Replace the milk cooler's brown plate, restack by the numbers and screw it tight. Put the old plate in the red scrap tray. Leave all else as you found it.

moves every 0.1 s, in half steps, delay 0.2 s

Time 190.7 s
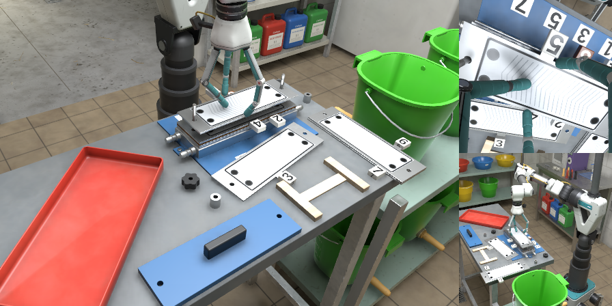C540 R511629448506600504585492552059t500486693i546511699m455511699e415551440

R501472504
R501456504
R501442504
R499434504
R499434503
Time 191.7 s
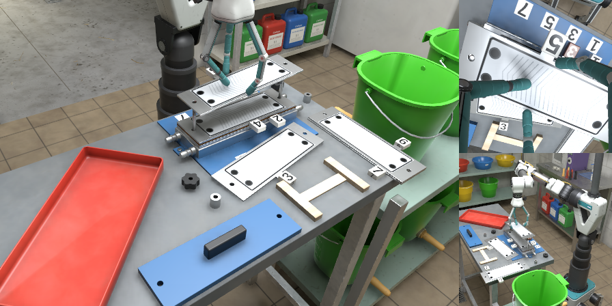C540 R510615449507600504585492552059t500486693i546511699m454511699e414546441

hold
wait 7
R499486504
R499476504
R501474504
R501482502
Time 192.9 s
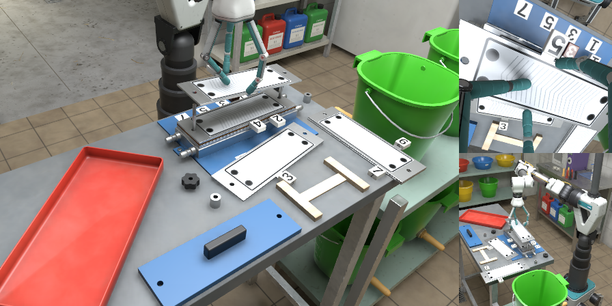C540 R511614449506600504585492552059t500486693i546511699m455511699e415546441

hold
hold
hold
hold
hold
hold
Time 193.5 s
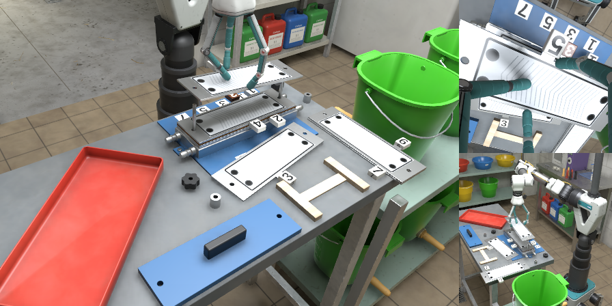C540 R511612449506600504585492552059t500486693i546511699m455511699e415545442

hold
R532500501498484501500e529484497
R564502497499466503500
R605504492499444504500
R629506489501432504500
R641506489503426501500
R643506489503424501500e650496497
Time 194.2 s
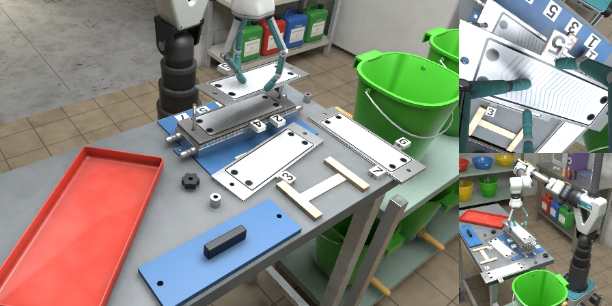C540 R521612447504600505573494568059t500486693i546511699m455511699e424541440

R643506489504422501500e652504505
R643506489504422501500e655510514
R645508488504420499500e655524521
R645508488506422498500e661532531
R645506488506422498500e660540544
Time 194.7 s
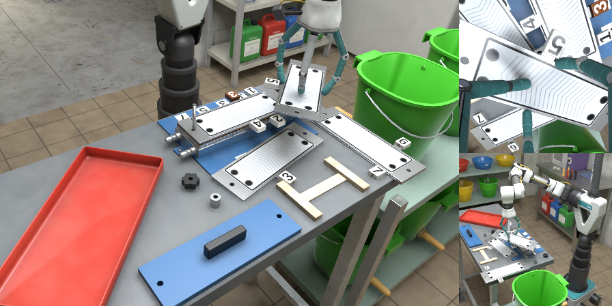C540 R550614444498600509527492596059t500486693i546511699m455511699e457540440

R643508489508422498500e667546559
R635518489508420498500e663554573
R625530490510420497500e662564590
R605558492508434498500e644572593
R582586495505456496500e620580582
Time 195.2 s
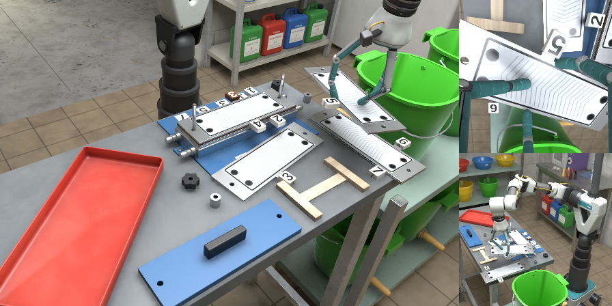C540 R579617441492599512472486595059t500486693i546511699m455511699e491547449

R554598498501478497500e584576560
R527590498e545562530
R509564501
R501534502
hold
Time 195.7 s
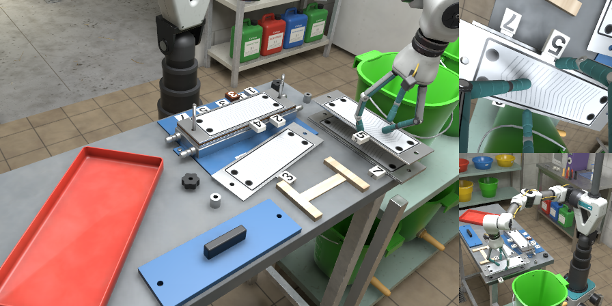C540 R593634439490599514449483584059t500486693i546511699m455511699e513561464

hold
hold
hold
hold
hold
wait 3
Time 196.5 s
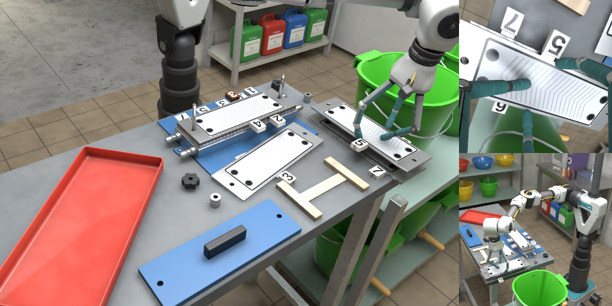C540 R594637439491599513449484584059t500486693i546511699m455511699e513564463

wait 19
R497500503
R497516503
R497532505
R497536505
R497530505
R497514505492498496500
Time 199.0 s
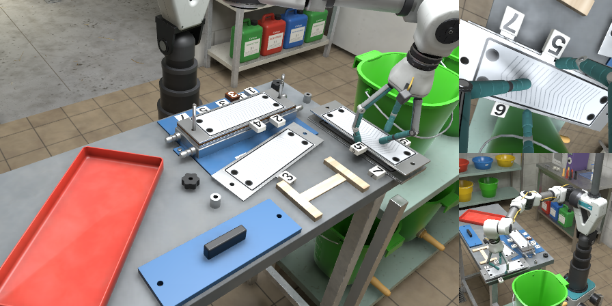C540 R594641439491599513449484584059t500486693i546511699m455511699e513565463

R496504508484498490500
R492496509477500488500e446470454
R493496511477500486500i464490492m536490492
R495496506479500488500t500490503i472495496m528495496
R501498502484500488500t500472506i490505500m510505500
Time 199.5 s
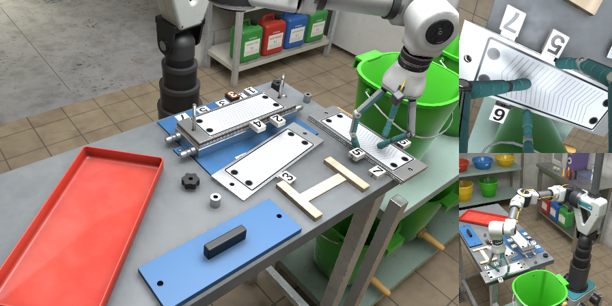C540 R594643439496600505448494585059t500486693i546511699m455511699e508565457

R503496497486500490500t500461506i502514501m497514501
R505496496487500492500t500469503i505515500m494515501
R506496494i504515500m495516500
R506496494i503512500m496512500
Ri500505500m500504500
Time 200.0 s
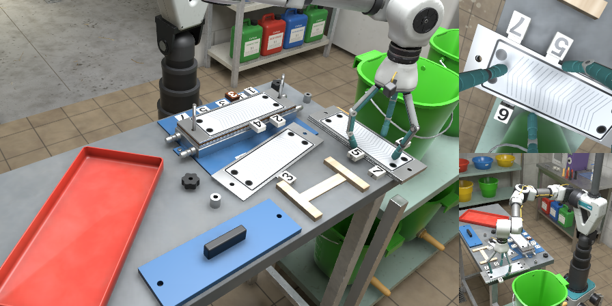C540 R594643438503600493448507585095t500446700i549524700m451523700e501560452

R502496499i499499500m501498500
hold
Ri499497500
hold
hold
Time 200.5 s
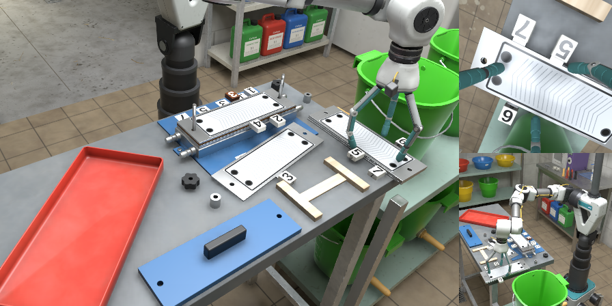C540 R595643437504600492448509585100t500444700i549529700m451528699e501560452

R495468504
R485440505498504501500
R452426509500522500500e456454480
R418434513502544499500e426448464
R389452514502560499500e403448453
R374466514504568501500
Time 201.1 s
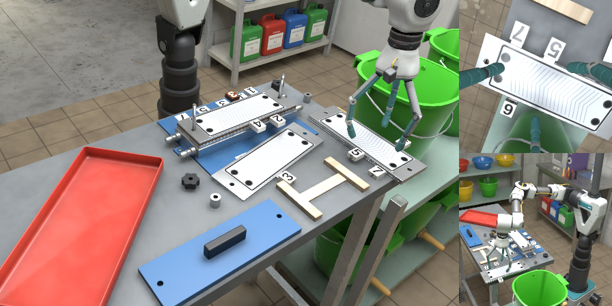C540 R591635437503600492453509588100t500444700i549528700m451528699e498557451

R369474516504570501500
R369476516503570501500e392468464
R369478518503570501500e392470471
R369476518503570501500e388472476
R369476518503570501500e389480480
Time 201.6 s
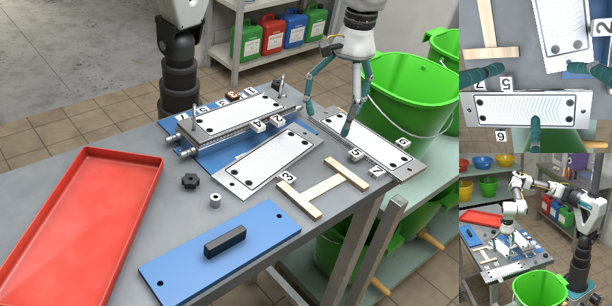C540 R565628440501600492499508600100t500444700i549528700m451528699e476547442

R369478518501570502500e388484485
R369478518501570502500e388486491
R369478518499570503500
R367478518501572504500
R369478518499570504500
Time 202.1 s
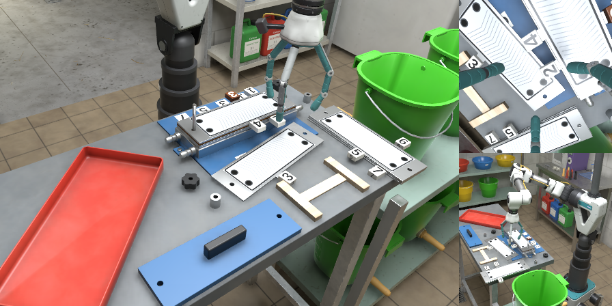C540 R538624443497600493546507588100t500444700i549528700m451528699e452542439

R371484517499570503500
R381496516499566503500e394516508
R414520512499548503500
R450536509
R481536506
